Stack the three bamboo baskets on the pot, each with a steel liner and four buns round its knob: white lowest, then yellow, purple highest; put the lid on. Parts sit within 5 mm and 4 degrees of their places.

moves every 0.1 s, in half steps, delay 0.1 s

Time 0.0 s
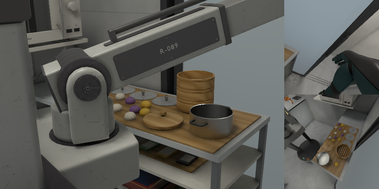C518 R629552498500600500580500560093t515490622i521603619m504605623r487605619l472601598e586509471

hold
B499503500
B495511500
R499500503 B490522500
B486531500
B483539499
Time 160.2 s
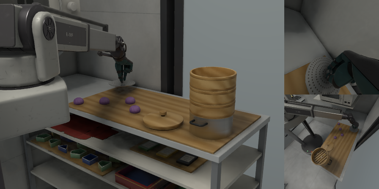C518 R471613664500600500531500595007t516538621i523562623m506558623r492528568l484530559e460557613

R501486497
R504466494r500500497
R513448481
R526438461
R539440442498502501500
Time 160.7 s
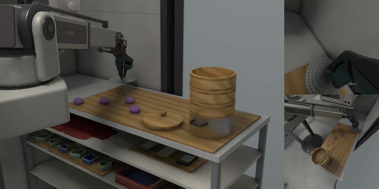C518 R472606663500600500531500595007t515537621i524562623m506558623r492528565l483531557e461551611

R552450426498504501500
R557460414500504500500
R559462413
R557464414500504500500
R557464414
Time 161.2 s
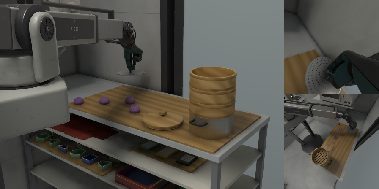C518 R485593642500600500534500594007t515537621i524562623m506558623r492528565l483531557e471540591

R559462413498504501500
R560462415498504501500
R558464416498504501500
R557462414500504500500
R557462414499504498500
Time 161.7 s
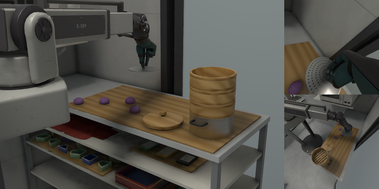C518 R500583619499600500537500593007t515537621i524562623m506558623r492528565l483531557e482531570

R559464413497504499500
R560462415498504501500
R559464413500504500500t500508497
R557462414500504500500
R557464414498504501500
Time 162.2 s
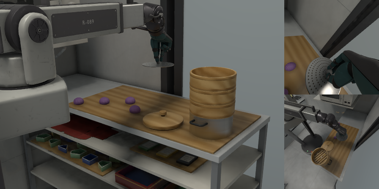C518 R516573595500600501541500591007t515537621i524561623m506558623r492528565l483531557e493522548

R560464415497506499500
R560462415
R557462414500504500500
R557464414500504500500
R559464413500504500500
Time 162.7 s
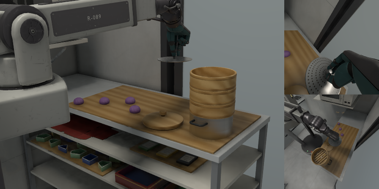C518 R531562572500600500544500590007t515537621i524561623m506557623r492528565l483531557e504514528

R559462413498504501500
R557464414498504501500
R558464416499504498500
R560468415499504498500
R559472413498504501500
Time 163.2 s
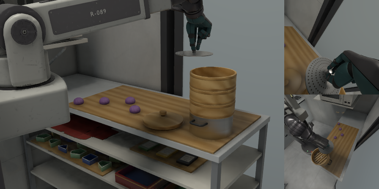C518 R547552548500600501548499588007t515537621i524561623m506557623r492528565l483531557e516506509

R552498426
R538534445500502500500
R524554467
R511548486
R504532498497502499500
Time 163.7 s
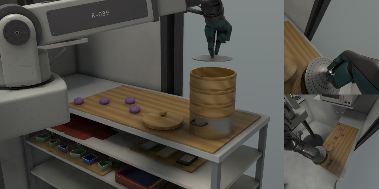C518 R558556530500600501549499587007t515537621i524561623m506557623r492528565l483531557e525508495

hold
Rt500506498m500496498
R500500500t500508498
Rt500508497i499494498m500495498
Rt500509497m500496498
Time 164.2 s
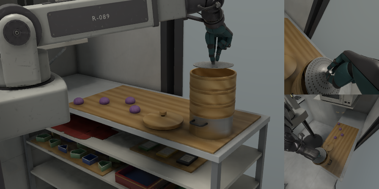C518 R558560530500600500550500586007t515536622i524561623m506557622r492528565l483531557e525512495

R503502501i499495499
R503514503
R503528505
R503540505
R503546503
